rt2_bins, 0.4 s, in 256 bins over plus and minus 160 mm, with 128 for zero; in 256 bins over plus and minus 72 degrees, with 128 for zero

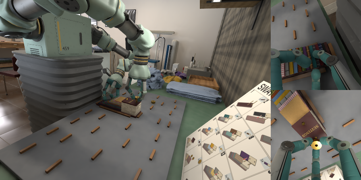R 485 9 108, 0 0 -100, 91 41 0, 20, tips 0 -17 147, 16 9 147, -16 9 146. L 302 17 50, 0 -75 -66, -99 -9 9, 9, tips 0 0 147, 16 -10 109, -16 -9 108. Base. Camera 693 -482 330, -39 86 -34, 90 44 8

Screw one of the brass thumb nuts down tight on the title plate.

0 127 128 123 128 128 128 246 128 128 128 128 128 128 128 128 128 128 128 128 128 128 128 232 128 128 128 128 128 128 128 128 128 128 128 128
